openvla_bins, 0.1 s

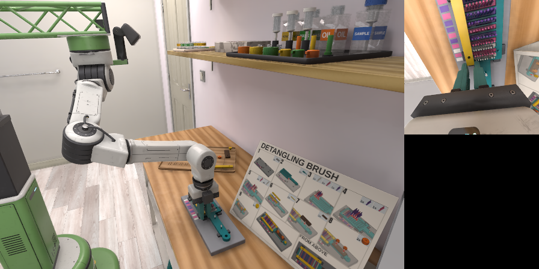R 8 283 815, 4 92 38, 92 -18 34, 15. Base. Camera 620, -4 -92 -38

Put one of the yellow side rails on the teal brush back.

128 129 128 128 128 128 67 128 128 128
